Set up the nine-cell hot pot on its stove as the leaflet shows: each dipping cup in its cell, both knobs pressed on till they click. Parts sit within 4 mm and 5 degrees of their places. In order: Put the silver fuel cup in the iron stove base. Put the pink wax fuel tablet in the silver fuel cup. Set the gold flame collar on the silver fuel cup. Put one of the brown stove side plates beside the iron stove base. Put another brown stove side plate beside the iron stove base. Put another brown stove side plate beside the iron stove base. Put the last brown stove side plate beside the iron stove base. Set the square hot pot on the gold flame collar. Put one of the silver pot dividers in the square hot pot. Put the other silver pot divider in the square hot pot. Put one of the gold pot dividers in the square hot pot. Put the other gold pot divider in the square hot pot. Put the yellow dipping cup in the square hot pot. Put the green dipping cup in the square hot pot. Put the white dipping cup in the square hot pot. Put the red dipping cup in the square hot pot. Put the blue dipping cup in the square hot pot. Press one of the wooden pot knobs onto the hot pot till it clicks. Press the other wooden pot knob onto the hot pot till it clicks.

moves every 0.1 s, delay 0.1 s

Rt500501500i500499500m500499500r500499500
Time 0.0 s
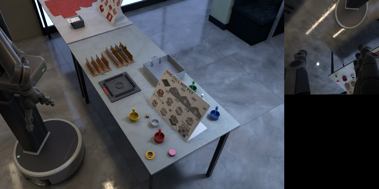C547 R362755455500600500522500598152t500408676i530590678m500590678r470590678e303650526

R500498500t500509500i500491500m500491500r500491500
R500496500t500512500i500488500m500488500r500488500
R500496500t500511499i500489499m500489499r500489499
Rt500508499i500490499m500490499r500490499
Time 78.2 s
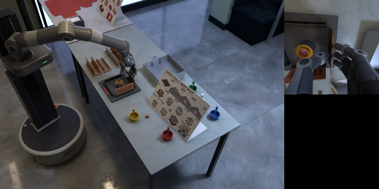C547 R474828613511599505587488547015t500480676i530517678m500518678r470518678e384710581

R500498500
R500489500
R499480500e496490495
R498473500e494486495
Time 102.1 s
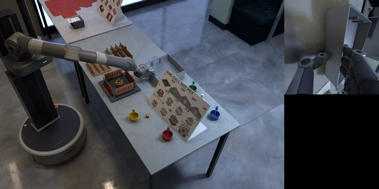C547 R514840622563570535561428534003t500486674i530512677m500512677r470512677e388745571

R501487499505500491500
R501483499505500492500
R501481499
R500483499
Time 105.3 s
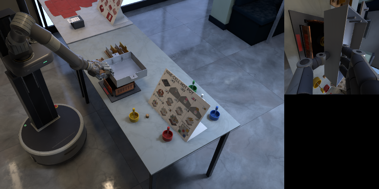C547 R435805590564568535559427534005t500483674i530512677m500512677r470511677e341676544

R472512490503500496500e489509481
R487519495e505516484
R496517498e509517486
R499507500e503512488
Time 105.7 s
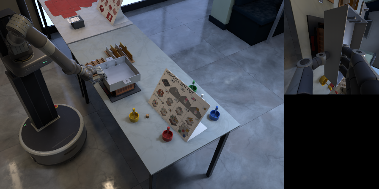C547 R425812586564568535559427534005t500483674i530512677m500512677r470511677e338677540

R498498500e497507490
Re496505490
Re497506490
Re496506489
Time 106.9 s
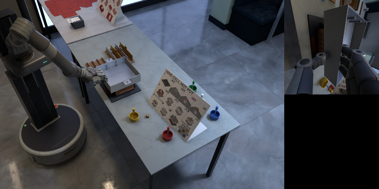C547 R426815586565566537557425534005t500483674i530512677m500512677r470511677e341680539

R499502500502500496500e500508490
R499500500502500498500e499503494
R499498500501500498500e499499498
R498498500500500499500e499499500
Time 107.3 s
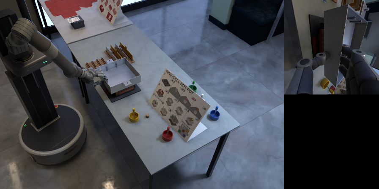C547 R426817587564568536559427534005t500483674i530511677m500511677r470511677e343681539

R498498500500500499500e497499498
Re497501496
Rt500524489i500486494m500487494e498502495
Re498502495
Re498502495
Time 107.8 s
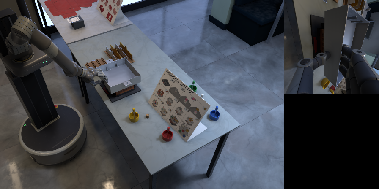C547 R426817587562570535560428535003t500485674i530511677m500511677r470511677e343680541

Re497502495
Re498502495
R500501500499500503500t500512495i500493497m500493497r500493497e498502496
Rt500500499i500499500m500499500r500499500e498502496
Rt500498500i500502500m500502500r500502500
Rt500497500i500503500m500503500r500503500
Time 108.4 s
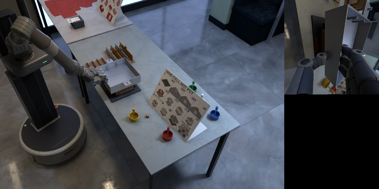C547 R426817587560573534563431537004t500484674i530512677m500512677r470511677e343680540

Rt500496501i500504500m500504500r500504500
R500501500t500490501i500510500m500510500r500511500
Rt500482501i500515500m500515500r500516500
Rt500485501i500513501m500513501
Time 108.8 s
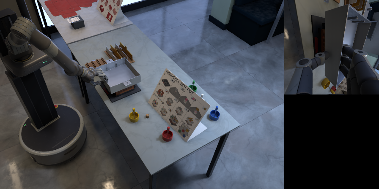C547 R426817587560572535562430536014t500480674i530517677m500517677r470517678e343680540

Rt500492501
Rt500498501
R500494500i500502500m500502500
R500483500
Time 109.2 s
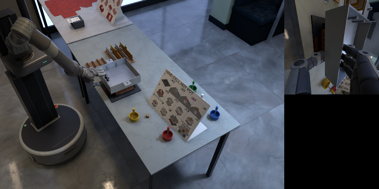C547 R426817587561572535562430536040t500467676i530529678m500529678r470530678e343681540

R500473500m500501500
R500465501
R501467502496501501500
R504475503491501502500
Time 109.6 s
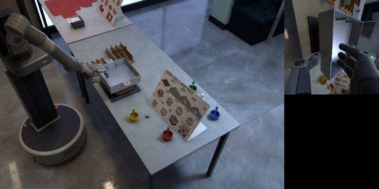C547 R426806587561572534562430536040t500467676i530531678m500530678r470530678e334674540

R507484507489501503500
R507491505490501502500
R505494503491501501500
R504495502492502501500
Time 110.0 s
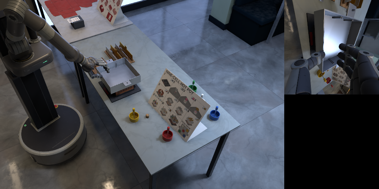C547 R428799588558578523565438544040t500467676i530531678m500530678r470530678e334663559

R504494503492502501500
R504495503491501502500
R504494503491501502500
R505494504492501502500
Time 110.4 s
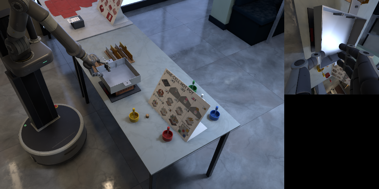C547 R429797589557581512567445550040t500467676i530531678m500530678r470530678e337658575

R506495504493502503500
R506497504493502505500
R506496504493501505500
R506496504493501504500
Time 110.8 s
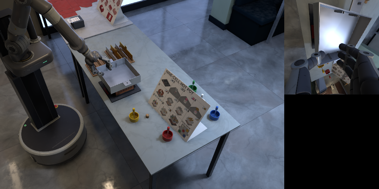C547 R432795591553585502571455554040t500467676i530531678m500530678r470530678e338656590

R507495504493502504500
R510497506495502510500
R514499508497503517500
R517501506498503520500
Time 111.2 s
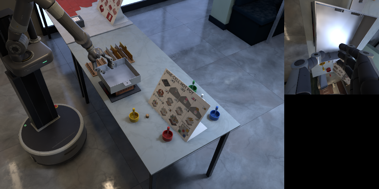C547 R435794593545589493575467557040t500467676i530531678m500530678r470530678e340657599

R517502508502503521500
R516503508506503522500
R513504505507503519500
R509504503507503514500
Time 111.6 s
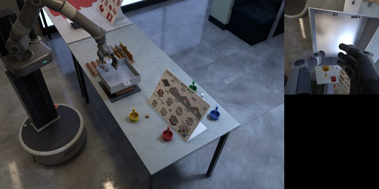C547 R441795596514599494585491553040t500467676i530531678m500530678r470530678e353666596

R504502502505502508500
hold
hold
R500500500500500500500
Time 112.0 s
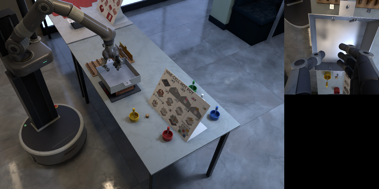C547 R444796597500600500587500550040t500467676i530531678m500530678r470530678e361672593

R500500500
Rr500501500
Rt500495502i500508502m500505502r500509503
Rt500479506i500529505m500521505r500531506
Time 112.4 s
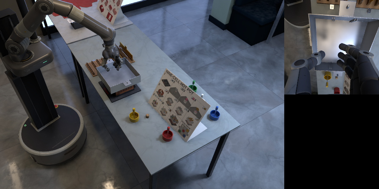C547 R444796597500600500587500550040t500467676i530531678m500530678r470530678e361672593

Rt500462505i500563497m500539504r500559499
Rt500450499i500573484m500545500r500580478
Rt500461496i500556480m500540495r500561475
Rt500477495
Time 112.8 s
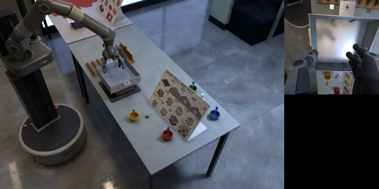C547 R444796597500600500587500550110t500434682i530589678m500567683r470589678e361672593

Rt500486495i500515489r500513490
Ri500510492
Rt500497498m500499500
R500498500t500508499m500490500
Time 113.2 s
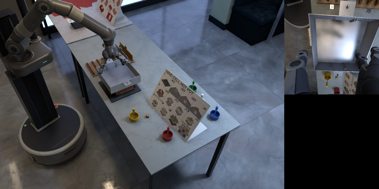C547 R444796597500600500587500550152t500409677i530621660m500590678r470623658e361672593

R500496500t500511500m500488500
R500496500t500511499m500490499
Rt500509499m500490499
Rt500508500m500489500
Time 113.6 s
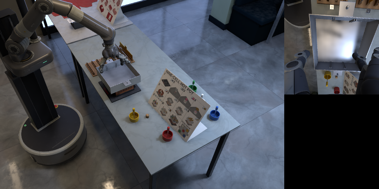C547 R444795597500600500587500550136t500419676i530625657m500578678r470624657e360672593

Rt500506500m500488500
Rt500506500m500488500
Rt500507500m500488500
Rt500508500m500488500 B503500502
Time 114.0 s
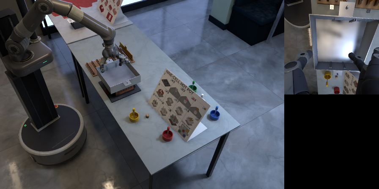C547 R444795597500600500587500550114t500427676i530625657m500564678r470624657e360672593

Rt500508500m500488500 B512500508
Rt500509500m500488500 B525500516
Rt500509500m500488500 B538501521
Rt500510500m500488500 B549501526
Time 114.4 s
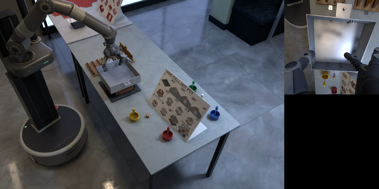C547 R447794600501600500585499553091t500436676i530625657m500549678r470624657e365672592

Rt500510500m500488500 B556501531
R500500500t500510500m500488500 B559501536
Rt500509500m500488500 B559501538
Rt500511500m500488500 B556501536
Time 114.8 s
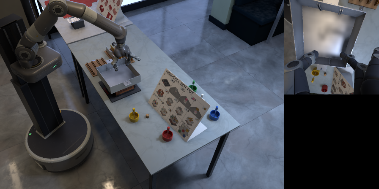C547 R465795600500600500579499561065t500447676i530625657m500535678r470624657e383672585

Rt500512500m500488500 B549501532
Rt500512500m500494500 B539500526
Rt500513500m500494500 B526500518
R499499499t500513500m500496500 B512500510
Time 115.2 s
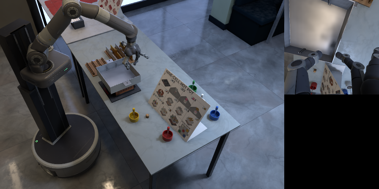C547 R481795603500600500572500569040t500459676i530625657m500522678r470624657e401672580

Rt500513500
Rt500513500
Rt500505498m500492497r500499501
Rt500502500m500499500r500501499
